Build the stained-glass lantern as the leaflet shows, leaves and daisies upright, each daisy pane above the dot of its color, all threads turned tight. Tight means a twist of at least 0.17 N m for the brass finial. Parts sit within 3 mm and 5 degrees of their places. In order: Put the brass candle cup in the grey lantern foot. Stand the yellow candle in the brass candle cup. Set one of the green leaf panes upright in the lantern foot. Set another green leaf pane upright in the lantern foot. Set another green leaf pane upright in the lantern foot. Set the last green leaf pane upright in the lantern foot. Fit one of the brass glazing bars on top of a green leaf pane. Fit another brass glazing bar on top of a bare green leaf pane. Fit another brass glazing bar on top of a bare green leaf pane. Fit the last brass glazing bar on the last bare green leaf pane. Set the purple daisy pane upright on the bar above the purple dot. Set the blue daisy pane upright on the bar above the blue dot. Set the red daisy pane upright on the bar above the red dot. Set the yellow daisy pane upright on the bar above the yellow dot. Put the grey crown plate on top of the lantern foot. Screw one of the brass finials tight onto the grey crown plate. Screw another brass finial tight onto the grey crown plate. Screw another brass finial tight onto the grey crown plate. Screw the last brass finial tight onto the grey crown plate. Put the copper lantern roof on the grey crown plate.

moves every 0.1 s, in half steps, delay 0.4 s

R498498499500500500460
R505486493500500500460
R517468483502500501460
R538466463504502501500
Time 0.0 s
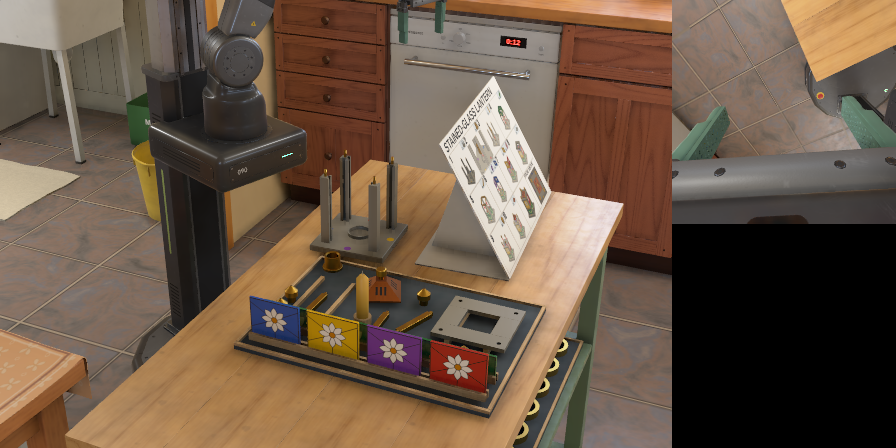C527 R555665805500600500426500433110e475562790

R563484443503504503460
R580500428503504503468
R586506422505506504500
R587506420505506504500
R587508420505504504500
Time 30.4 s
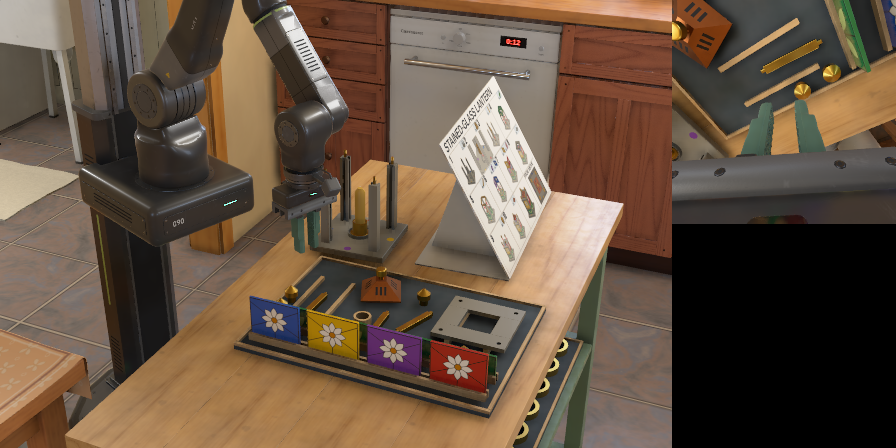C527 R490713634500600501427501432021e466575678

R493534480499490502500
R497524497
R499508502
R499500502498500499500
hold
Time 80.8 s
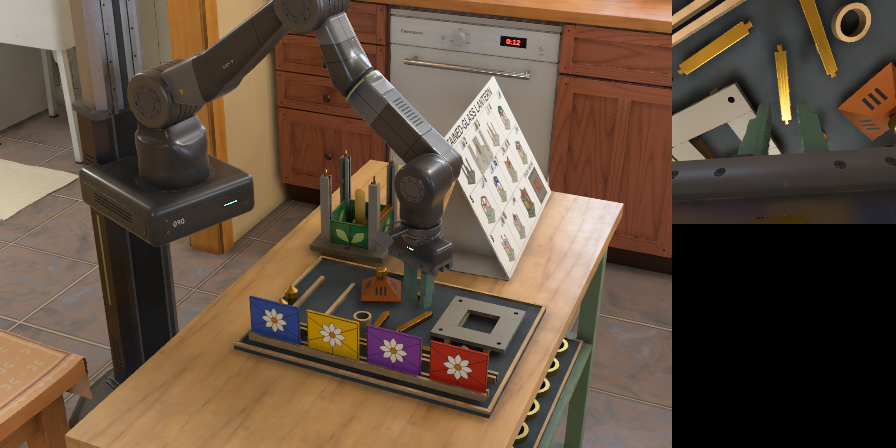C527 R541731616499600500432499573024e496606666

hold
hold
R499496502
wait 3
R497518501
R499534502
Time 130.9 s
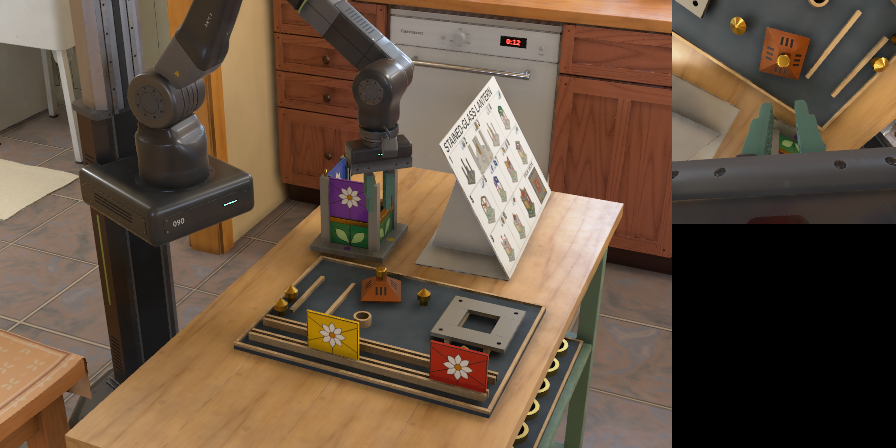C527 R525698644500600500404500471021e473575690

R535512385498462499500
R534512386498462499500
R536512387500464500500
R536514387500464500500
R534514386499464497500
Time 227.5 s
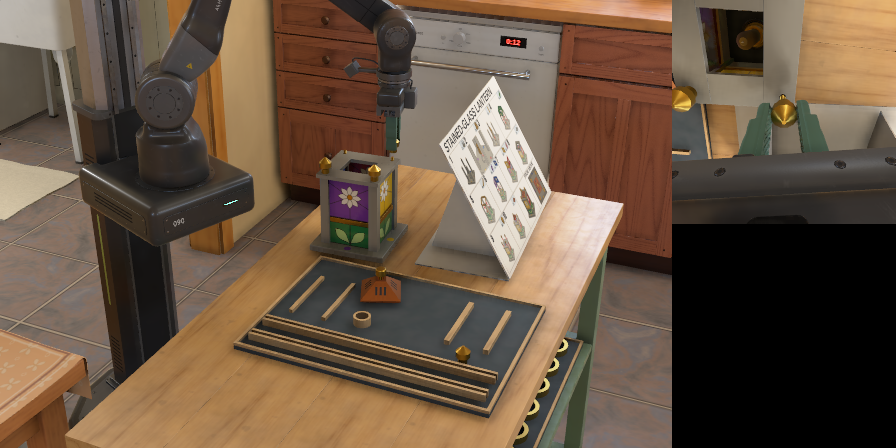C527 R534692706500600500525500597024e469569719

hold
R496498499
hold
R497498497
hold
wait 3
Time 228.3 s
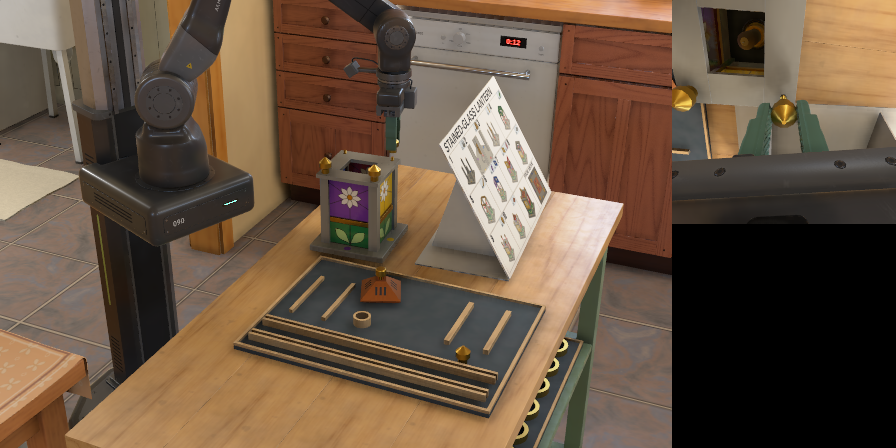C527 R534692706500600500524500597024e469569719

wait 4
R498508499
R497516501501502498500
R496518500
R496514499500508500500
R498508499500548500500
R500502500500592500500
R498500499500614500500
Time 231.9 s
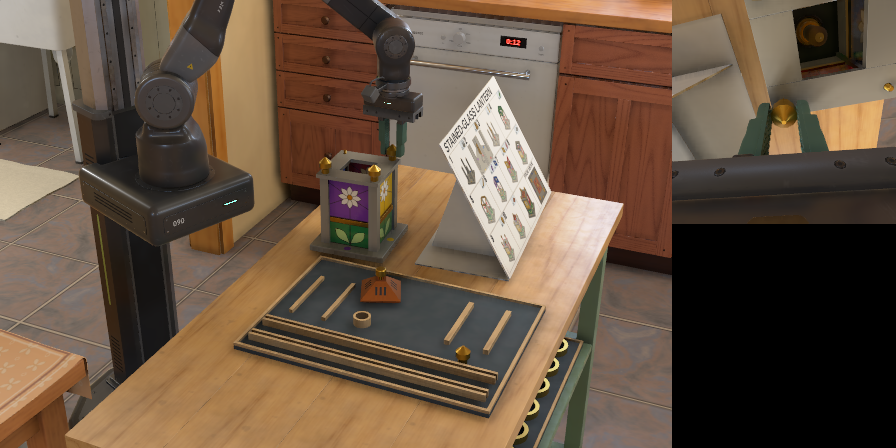C527 R534696706500600500418500557024e471570719

R498500499500504500500
hold
hold
R498500499500500500510
hold
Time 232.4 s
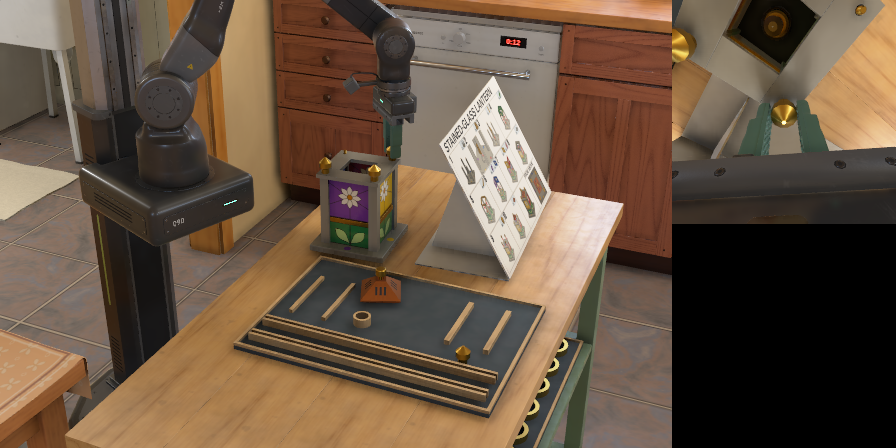C527 R534696706500600500469500595024e471570719

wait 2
R498498499500492500500
R496498499500452500500
R496496499500408500500
R498496499500386500500
R498498499500384500500
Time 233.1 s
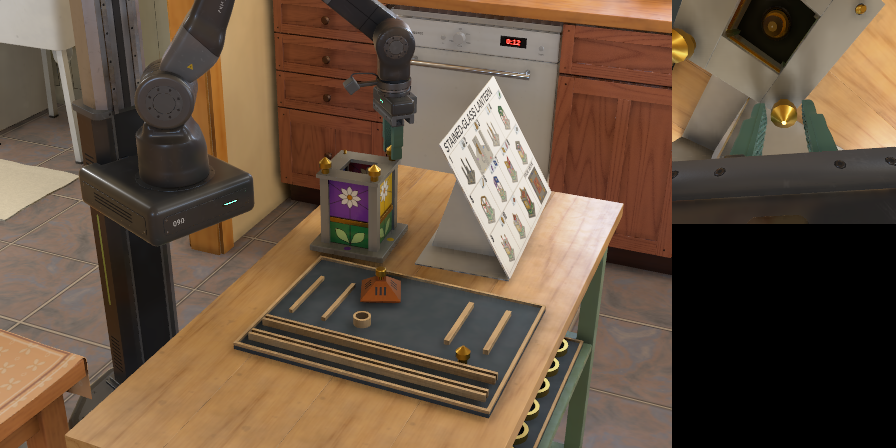C527 R534697706500600500469500595034e471570719

R498500499500384500500
R498498499500382500500
R498498499502382501500
R498498499502384501500
R498500499500384500500
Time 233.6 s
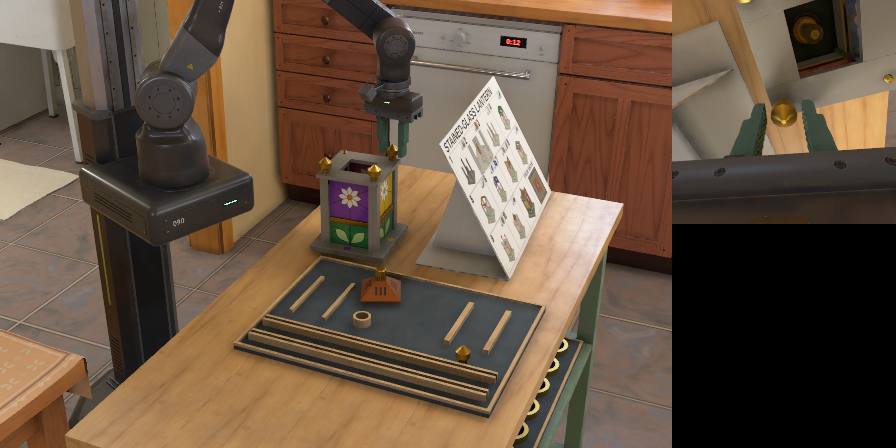C527 R534696706500600500411500546034e471570719

R498498499500382500500
R496498499500382500500
R496498499501384498500
R498500499500384500500
R498500499500382500500
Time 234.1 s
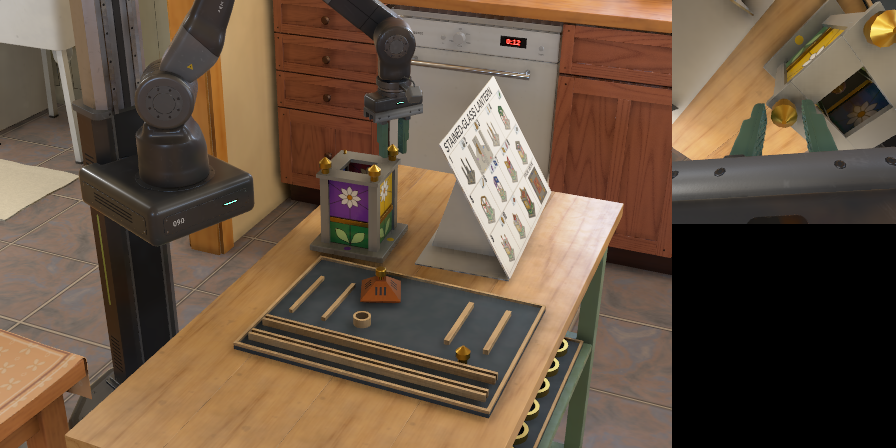C527 R534696706500600500418500443034e471570719

R498498499500382500500
R498498499500384500500
R498498499500384500500
R498500499500382500500
R498498499500382500500
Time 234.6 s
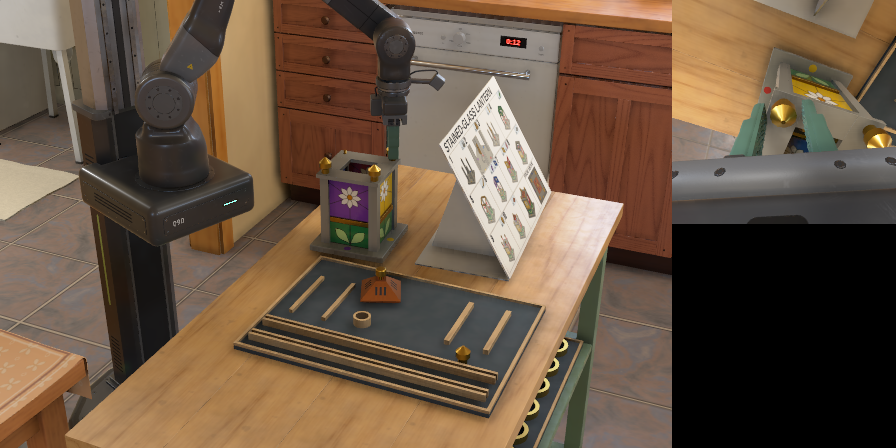C527 R534696706500600500513500401034e471570719

R498498499500384500500
R498498499501384498500
R496500499501390498466
R496500499500430500500
hold
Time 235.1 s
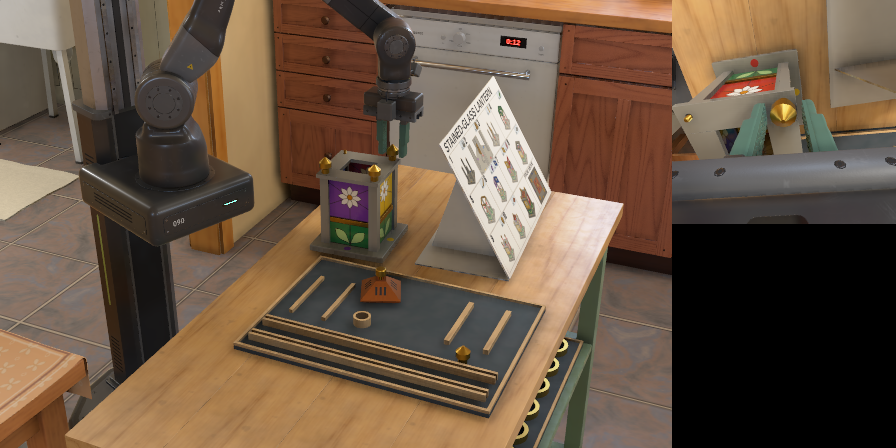C527 R534696706500600500594500466034e471570719

R497498501
R497498501500508500500
R497498501500548500500
R497498501500590500500
R497498501500612500500
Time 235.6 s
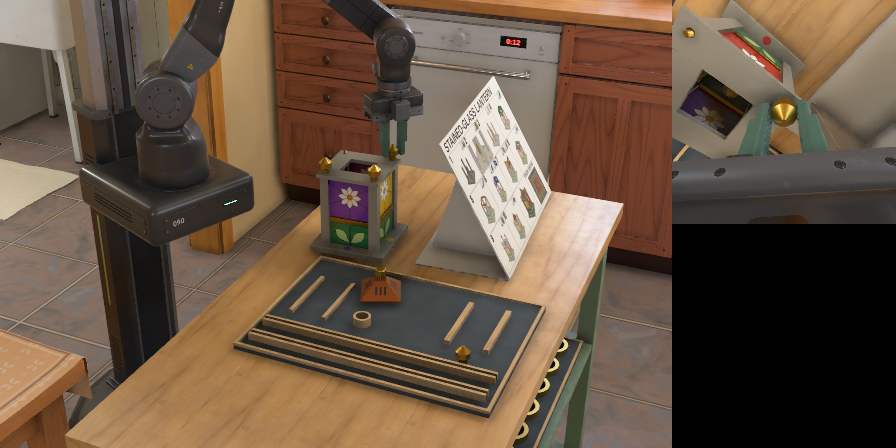C527 R534696706500600500592500538024e471570719

R498498499500616500500
R498498499500616500500
R498498499500616500500
R498498499500616500500
R500498500500614500500
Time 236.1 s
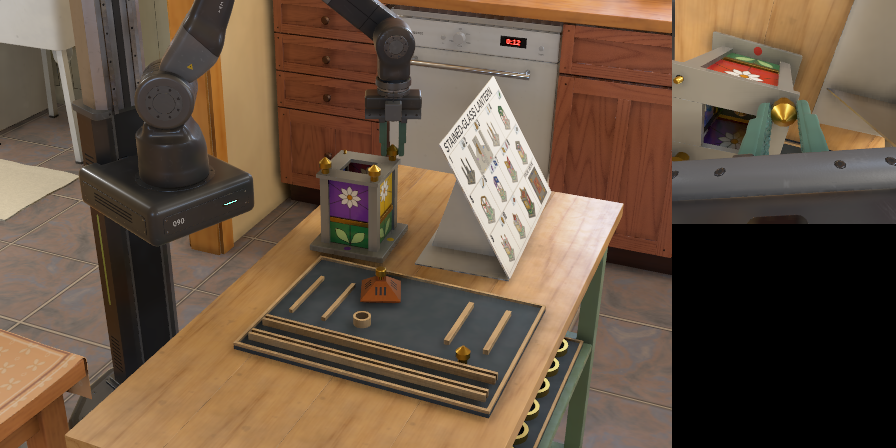C527 R534696706500600500599500484024e471570719

R500498500500614500500
R500498500500616500500
R500498500500616500500
R499498497500614500500
R499498497500614500500
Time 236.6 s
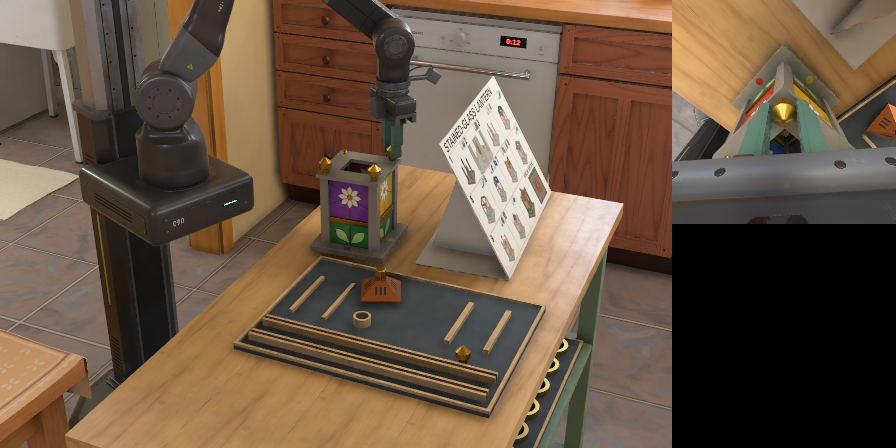C527 R533696706500600500534500406024e471570719

R499498497500614500500
R499498497500616500500
R499498497500616500500
R499498497500614500500
R499498497500614500500
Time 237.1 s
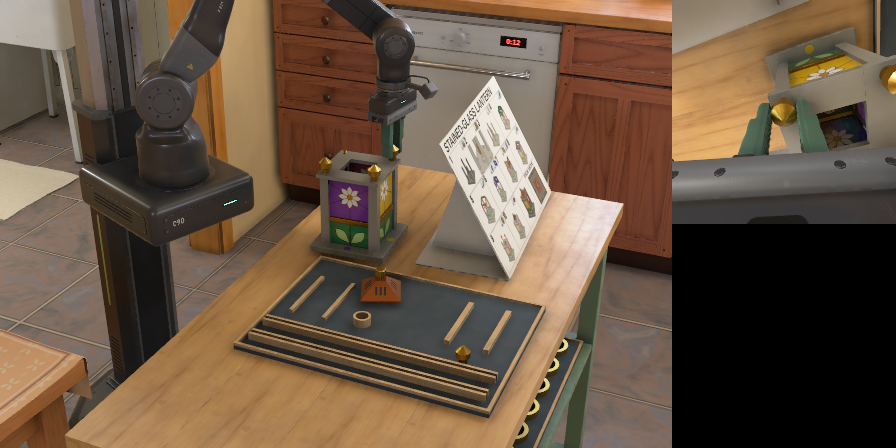C527 R533696706500600500434500425024e471570719

R497498497500616500500
R497498497500616500500
R497498497500614500500
R497498497500606500500
R497498497500568500500
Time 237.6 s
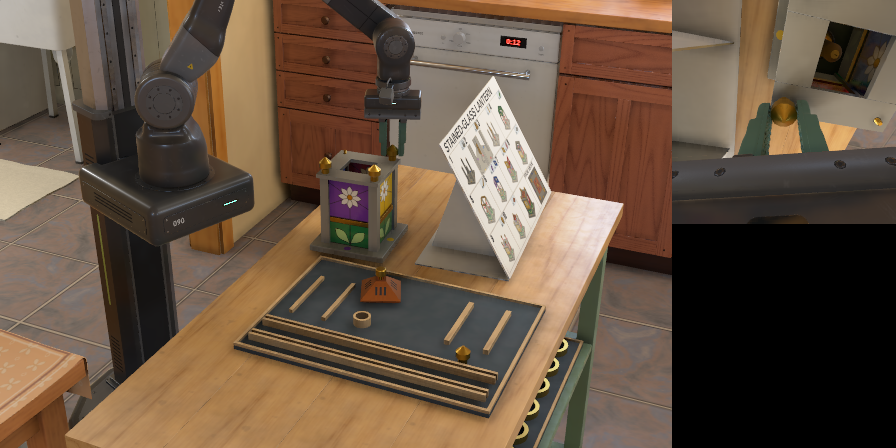C527 R534696706500600500402500522024e471570719

R496498499500526500500
hold
hold
R496498499500498500510
hold
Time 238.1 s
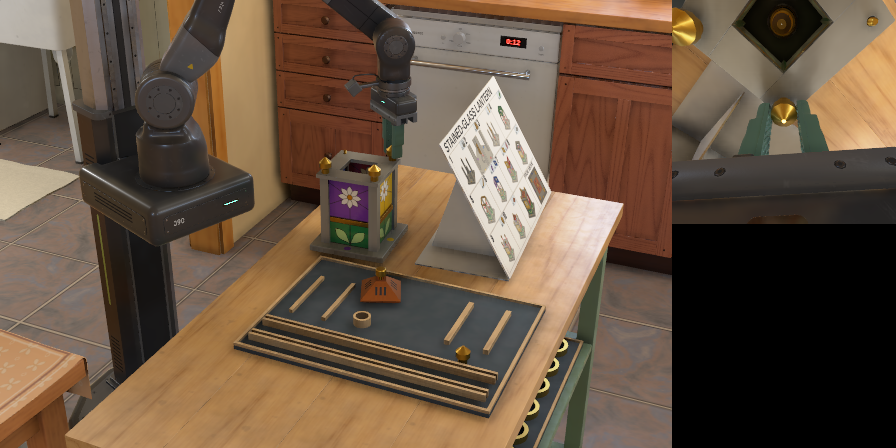C527 R534696706500600500459500591024e471570719

hold
hold
R496498499500492500500
R498500499500452500500
R498500499500408500500
R498498499500388500500
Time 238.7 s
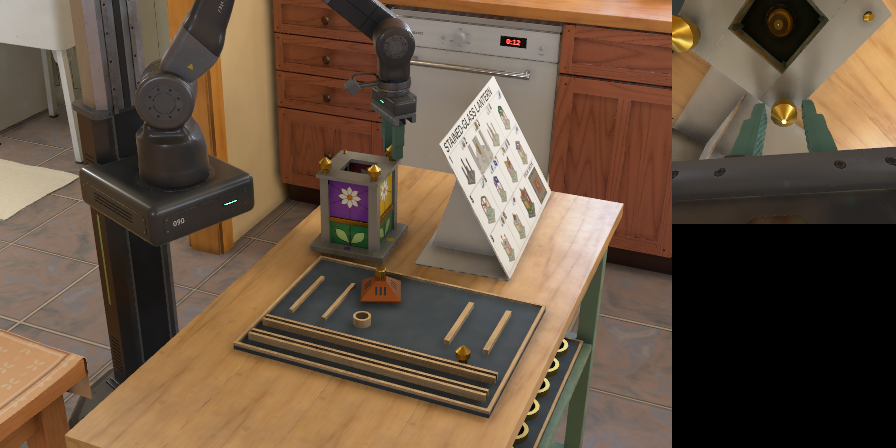C527 R534696706500600500461500592034e471570719

R498498499500384500500
R498498499500382500500
R498500499500382500500
R498498499500382500500
R496498499500384500500
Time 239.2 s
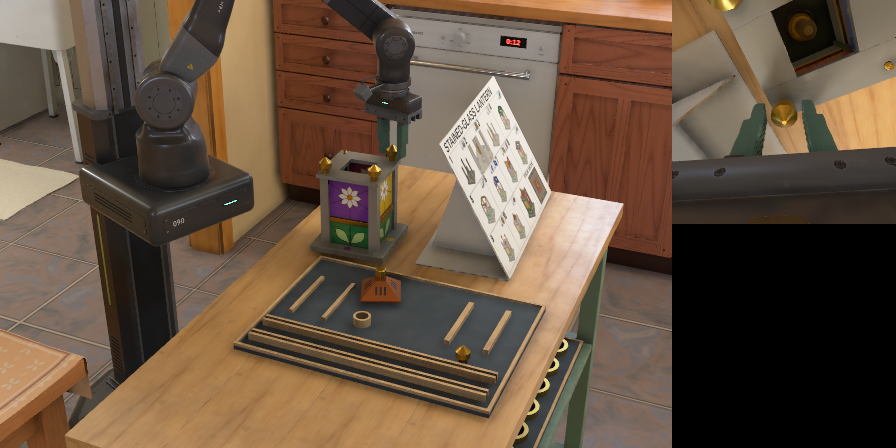C527 R534696706500600500418500557034e471570719

R496498499500384500500
R498500499500382500500
R498500499500382500500
R498498499500384500500
R498498499500384500500
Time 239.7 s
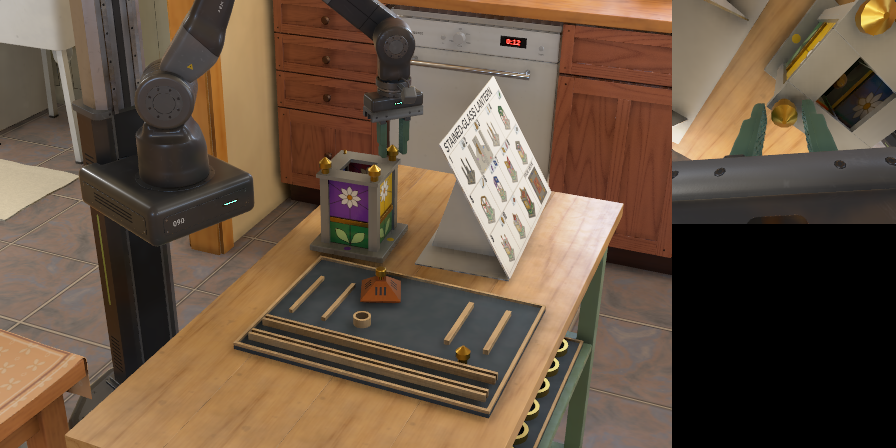C527 R534696706500600500412500453034e471570719

R498498499500382500500
R498498499500382500500
R498498499500384500500
R496500499500384500500
R496500500500382500500
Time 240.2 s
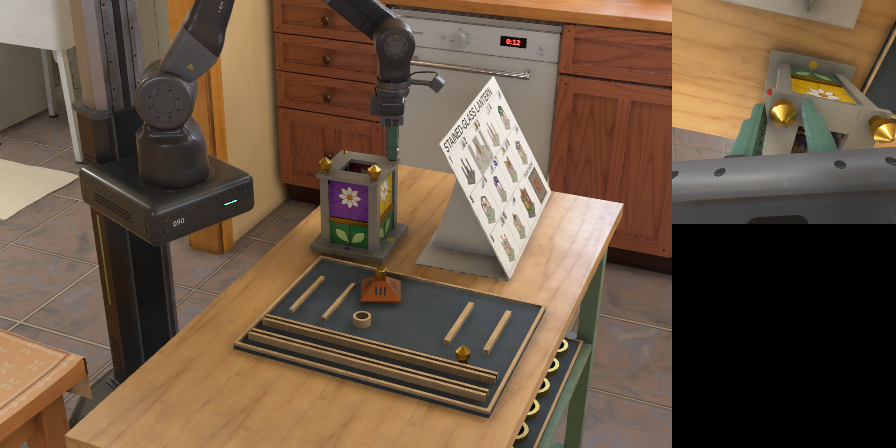C527 R534696706500600500511500401034e471570719

R497498501500382500500
R498498499501384498500
R498498499501384498500
R498498499500390500466
R498498499500430500500
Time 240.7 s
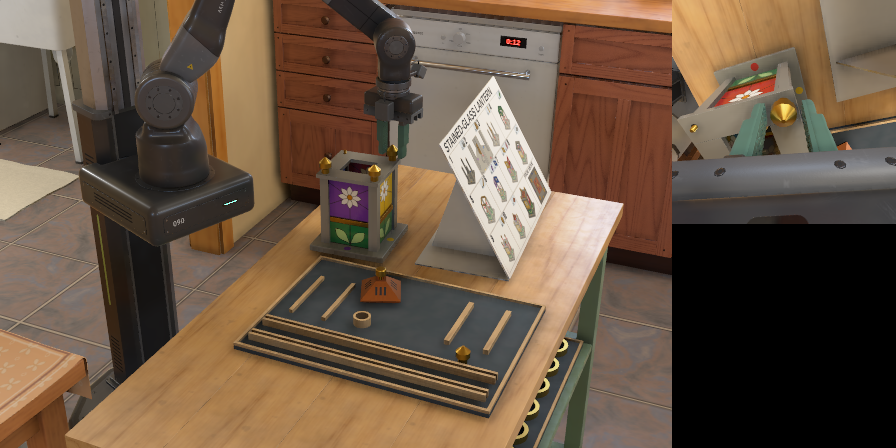C527 R534697706500600500589500454034e471570719

hold
hold
R498500499500500500500
hold
R498500499500508500500
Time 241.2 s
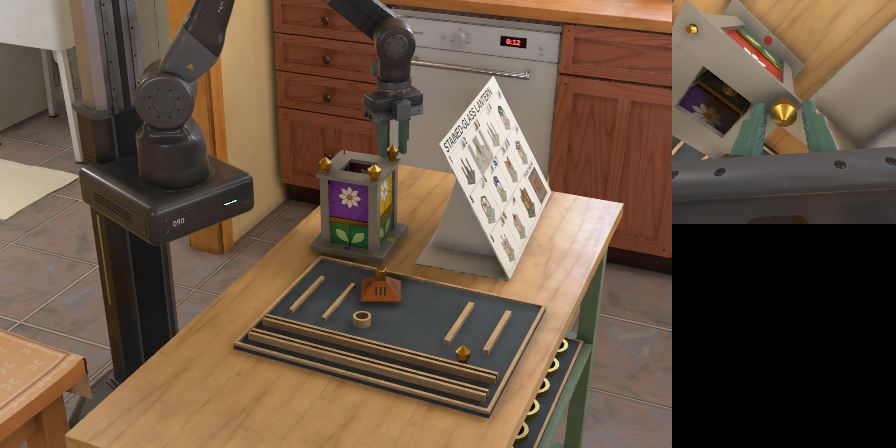C527 R534696706500600500589500545034e471570719

R498500499500548500500
R498500499500590500500
R498500499500610500500
R498500499500614500500
R498500499500616500500
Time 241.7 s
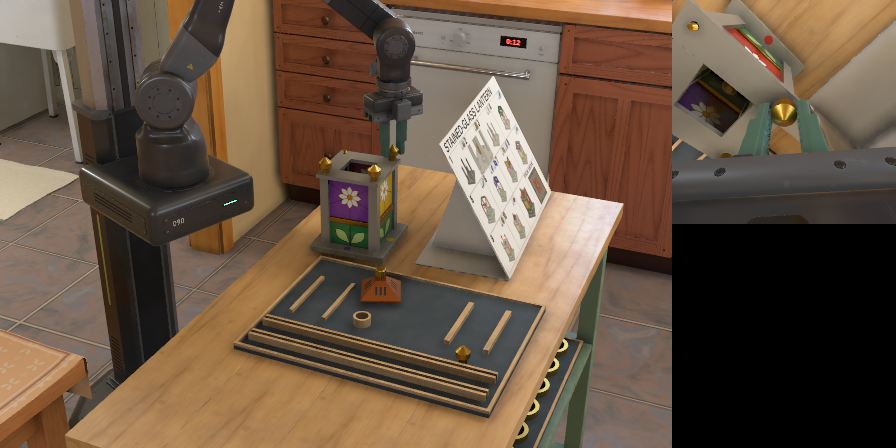C527 R534696706500600500591500541024e471570719

R498500499500616500500
R498500499500614500500
R498500499500614500500
R498500499500614500500
R498500499500616500500
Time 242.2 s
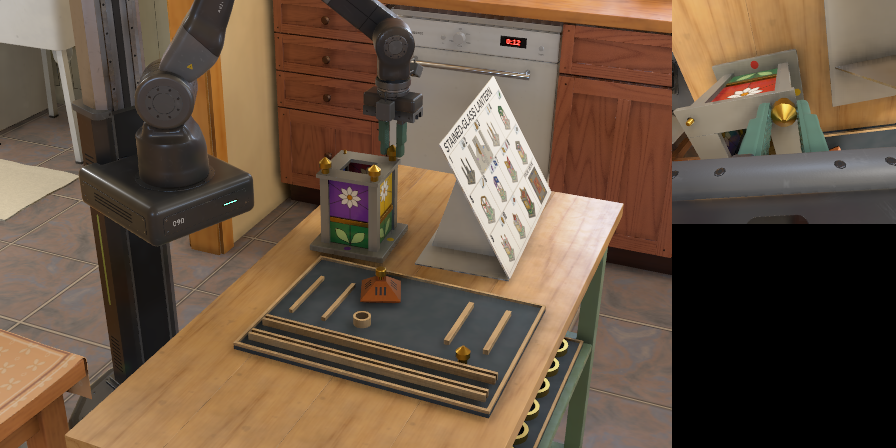C527 R534696706500600500576500435024e471570719

R498500499500616500500
R498500499500614500500
R499500497500614500500
R499500497500616500500
R499500497500616500500
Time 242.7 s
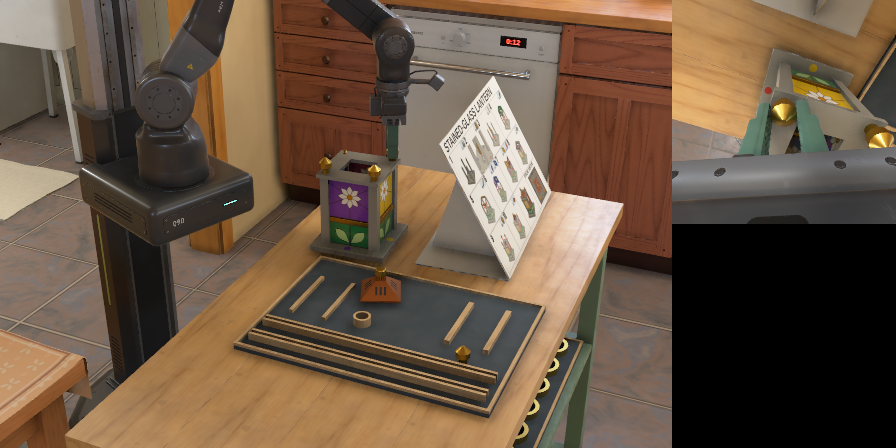C527 R533696706500600500490500401024e471570719

R499500497500614500500
R499500497500614500500
R499500497500616500500
R499500497500616500500
R497500497500614500500
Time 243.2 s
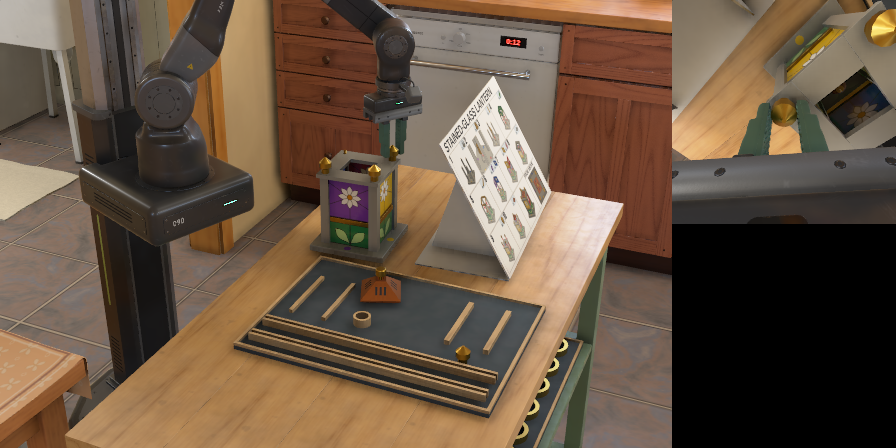C527 R534696706500600500408500461024e471570719

R497500497500614500500
R496500499500608500500
R496500499500568500500
R496500499500524500500
R496500499500504500500
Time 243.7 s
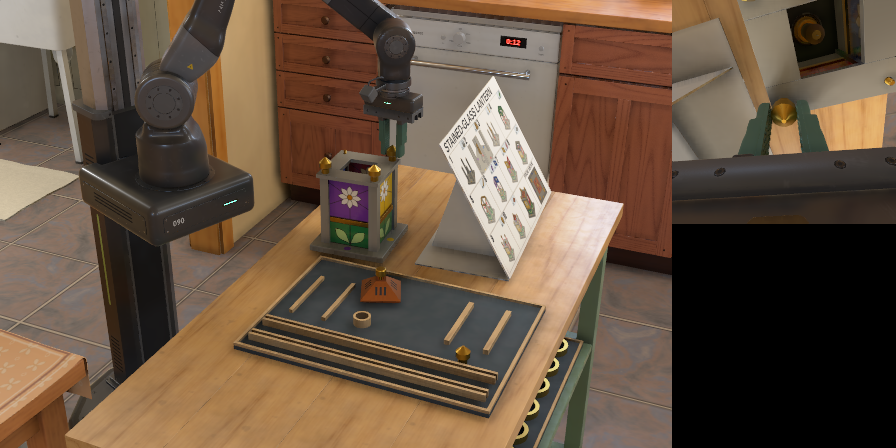C527 R534697706500600500421500561024e471570719

hold
R496500499500500500510
hold
hold
hold
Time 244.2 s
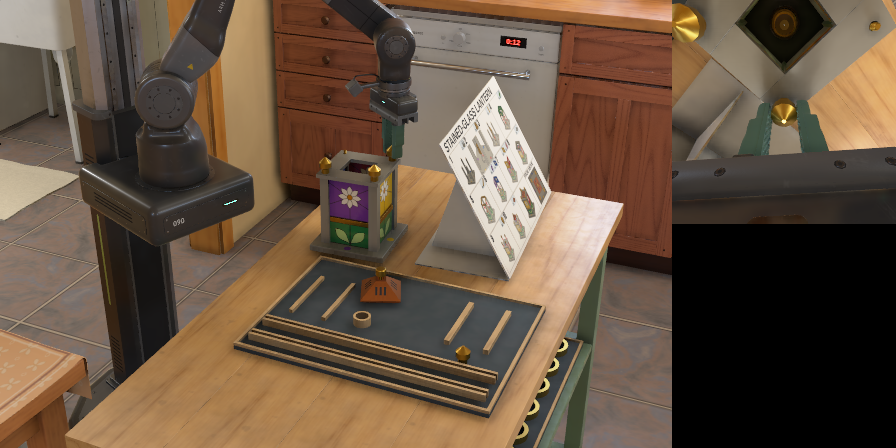C527 R534697706500600500453500588024e471570719

R498498499500490500500
R498498499500450500500
R498498499501408498500
R498498499501388498500
R498498499500384500500
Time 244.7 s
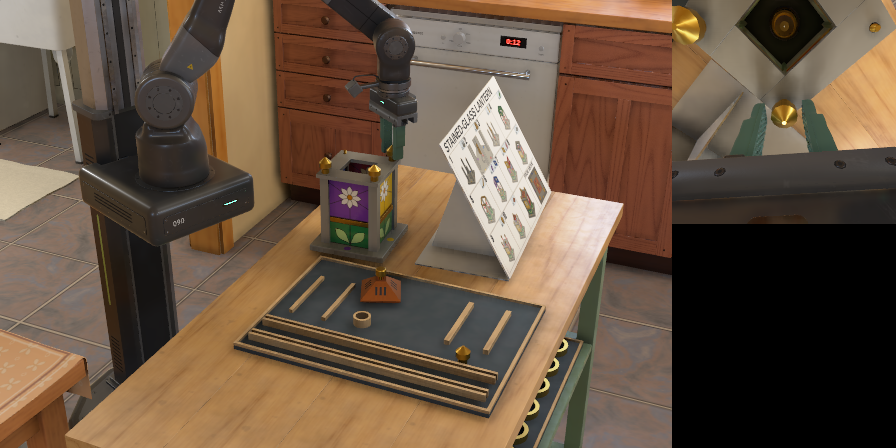C527 R533697706500600500452500588034e472570719

R498500499500384500500
R498500499500382500500
R498498499500382500500
R498498499500384500500
R498498499500384500500
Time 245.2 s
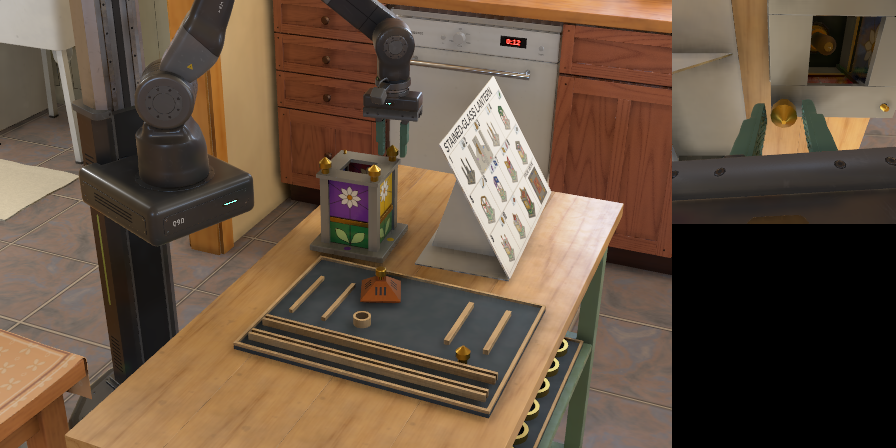C527 R534697706500600500402500518034e471570719

R498498499500382500500
R498498499500382500500
R496500499500384500500
R496500499500384500500
R498498499500384500500
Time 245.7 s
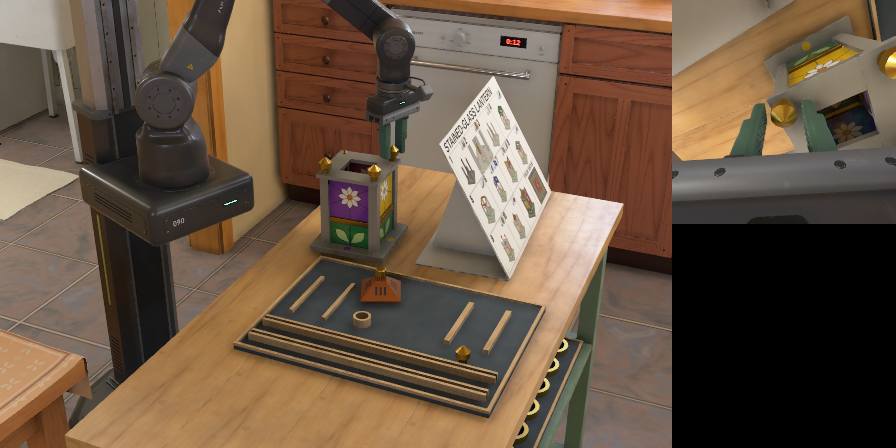C527 R534697706500600500447500415034e471570719

R498498499500382500500
R498498499500382500500
R498498499500384500500
R498498499500384500500
R496500500500382500500
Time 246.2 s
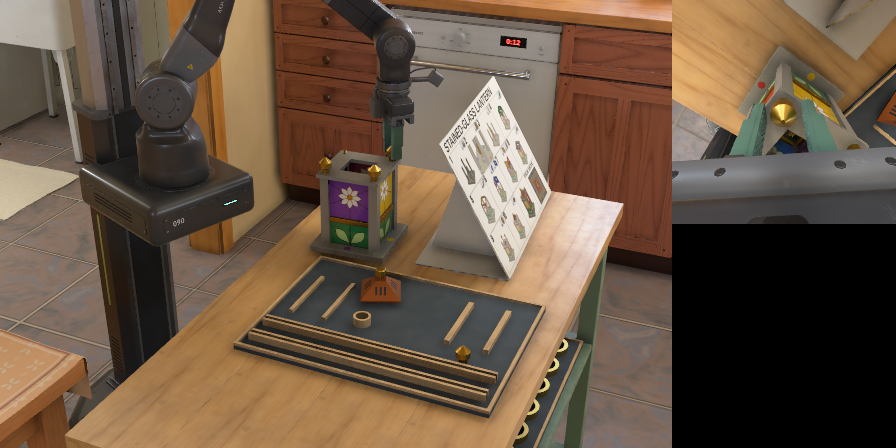C527 R534697706500600500541500409034e472570719

R496500500501382498500
R498498499501384498500
R499498497500392500466
R498498499500432500500
R498500499500474500500
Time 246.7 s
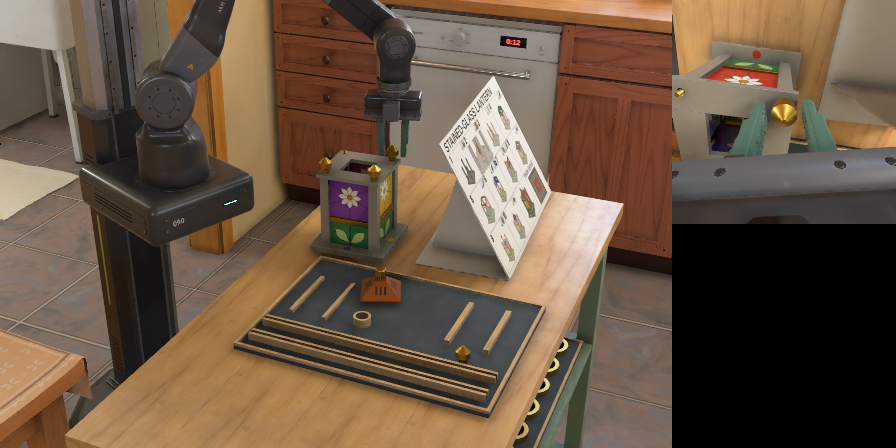C527 R533697706500600500600500494034e472570719

hold
R498498499500508500500
R498498499500548500500
R498498499500590500500
R498498499500612500500
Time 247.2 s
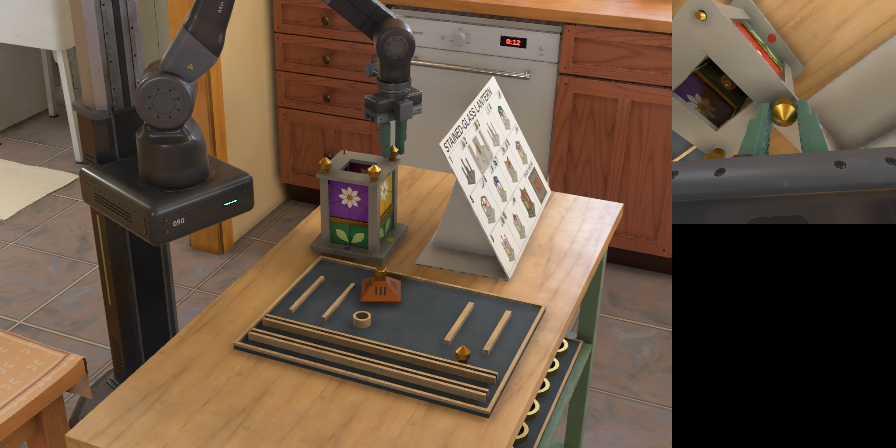C527 R534697706500600500584500554024e471570719

R498498499500616500500
R498498499500614500500
R498498499500614500500
R498498499500616500500
R498498499500616500500
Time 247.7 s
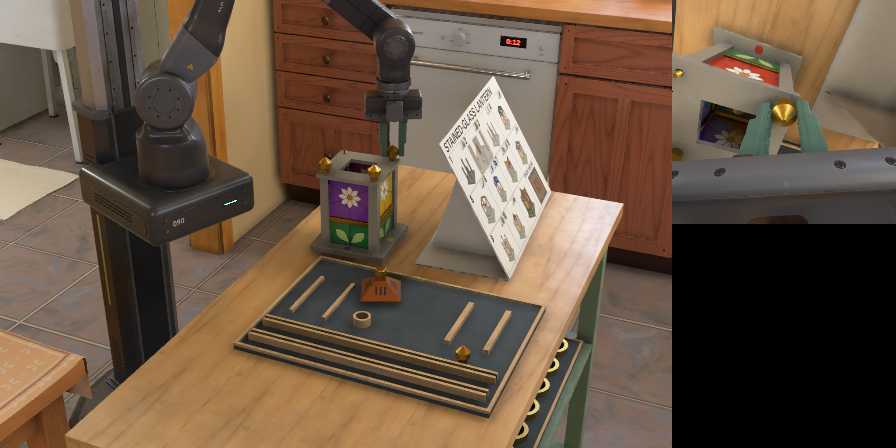C527 R534697706500600500600500491024e471570719

R498498499500614500500
R498498499500614500500
R498498499500614500500
R498498499500616500500
R498498499500616500500
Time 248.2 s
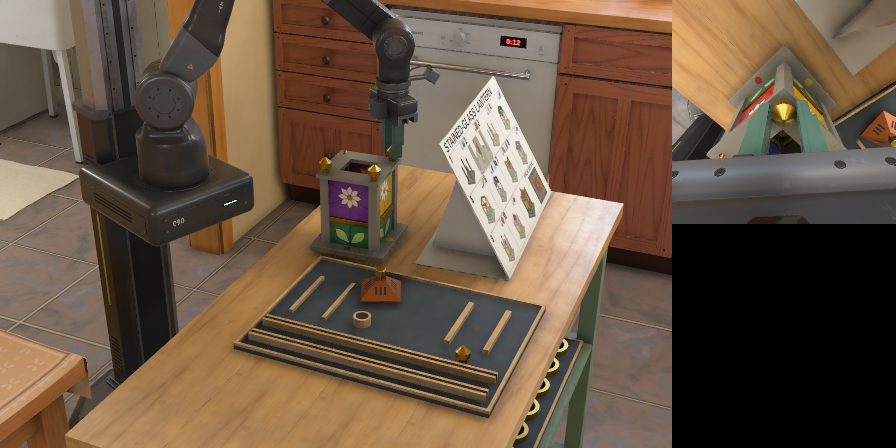C527 R534697706500600500540500408024e471570719

R499498497500614500500
R499498497500614500500
R499498497500616500500
R499498497500616500500
R499498497500614500500
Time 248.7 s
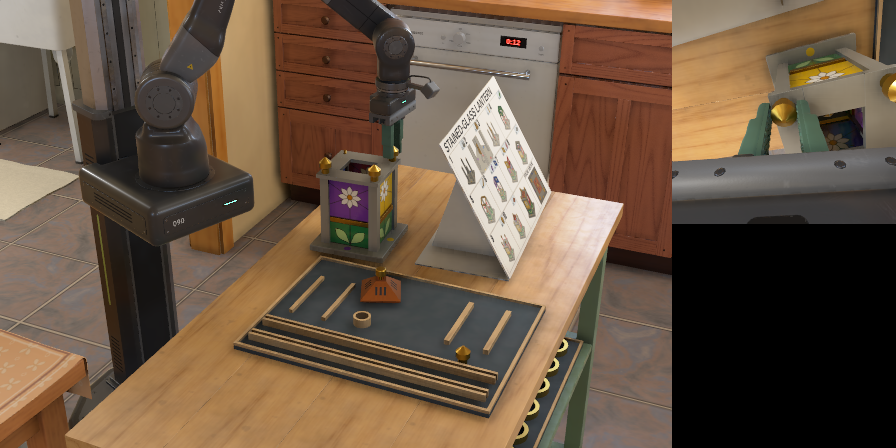C527 R534697706500600500439500421024e471570719

R499498497500614500500
R499498497500616500500
R498498499500616500500
R498498499500608500500
R498500499500570500500
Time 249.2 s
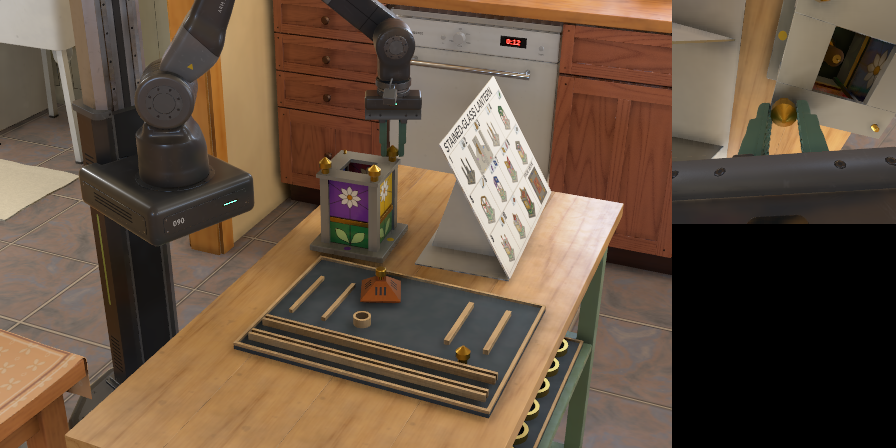C527 R534697706500600500401500514024e472570719

hold
hold
hold
R498500499500540500500
R498500499500572500500
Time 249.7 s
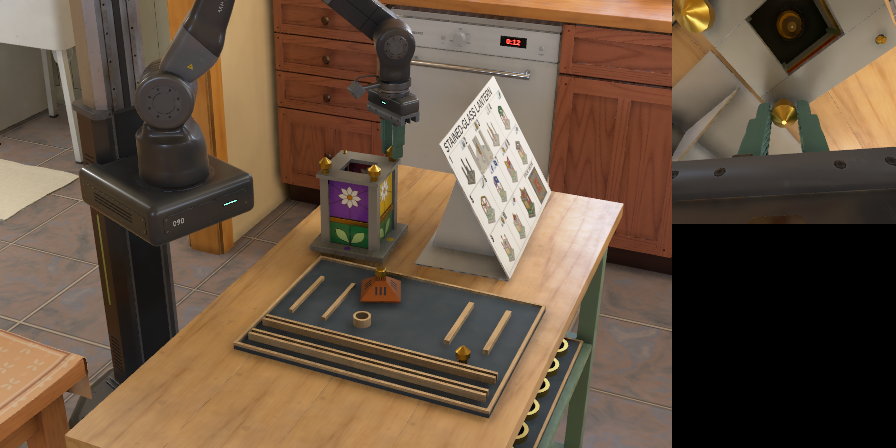C527 R533697706500600500444500583024e472570719

R498498499500554500500
R498498499498520499500
hold
R498498499501502498500
hold
